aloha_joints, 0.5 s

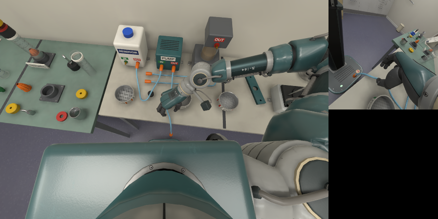R joints 90 49 -124 130 -79 33 139, 270 -32 105, -12 1 -99, -27 96 4, 38, tips 15 20 124, 23 73 125, 6 73 125, -10 40 66, -21 39 60. Torso joints 748. Base. Camera 105 -5 640, 31 0 -95, -2 -100 0
[1.574, 0.857, -2.160, 2.263, -1.384, 0.581, 2.422, 0.40, 0.015, 0.020, 0.124, 0.023, 0.073, 0.125, 0.006, 0.073, 0.125, -0.010, 0.040, 0.066, -0.021, 0.039, 0.060, 0.748, 0.000, 0.000, 0.000]

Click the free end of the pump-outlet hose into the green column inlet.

[1.401, 0.828, -2.182, 2.183, -1.596, 0.492, 2.414, 0.14, 0.016, 0.033, 0.122, 0.023, 0.065, 0.124, 0.006, 0.065, 0.124, -0.010, 0.040, 0.066, -0.021, 0.040, 0.059, 0.748, 0.000, 0.000, 0.000]
